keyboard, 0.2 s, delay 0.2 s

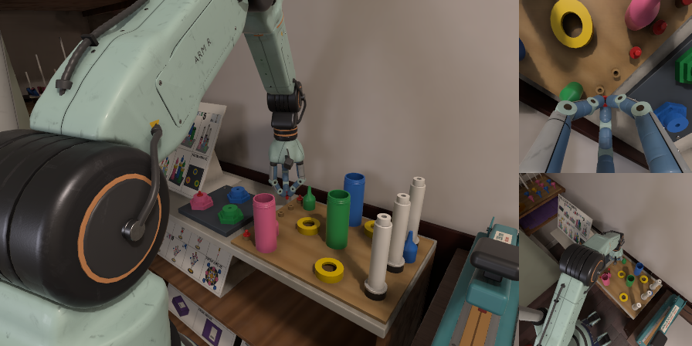R 54 385 763, 0 100 0, -86 0 51, 4, tips 0 -10 146, 8 5 147, -9 5 147. Base. Camera 448, -2 40 92, 100 5 0

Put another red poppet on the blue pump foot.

> a40 r12 w17 x4
